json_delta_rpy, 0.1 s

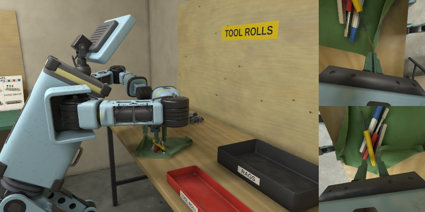R 448 -94 59, 1 1 -100, 99 12 1, 29. L 437 89 47, -1 0 -100, -91 42 1, 2. Base. Camera 11 -1136 501, 37 90 -24, 92 -39 -2

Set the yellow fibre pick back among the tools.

{"right": {"position": {"x": 0.0, "y": -0.1, "z": -2.1}}, "left": {"grip": 0.00}}
